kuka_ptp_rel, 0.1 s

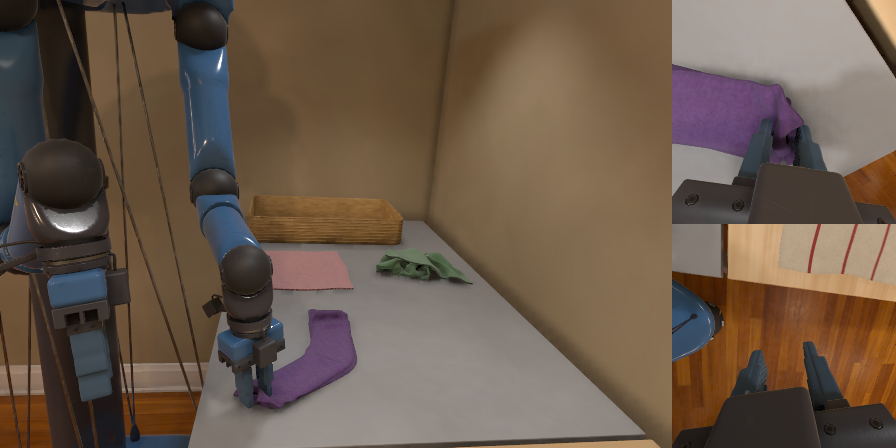R joints 23 -3 129 0 -113 -73, 403 -351 983, 22 -9 -97, 74 -63 23, 40. L joints -43 22 67 -5 -90 22, 442 -98 815, 4 8 -100, -37 -93 -8, 26. Torso joints 742. Base. Camera 808 -650 1306, -38 88 -28, 91 42 6

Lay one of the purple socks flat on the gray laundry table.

R: PTP_REL {A1 -0.11, A2 0.03, A3 -0.02, A4 -0.06, A5 -0.01, A6 0.08}
L: PTP_REL {A1 -0.08, A2 0.18, A3 -0.40, A4 -1.00, A5 -0.23, A6 0.43}
L: GRIP(16.1)
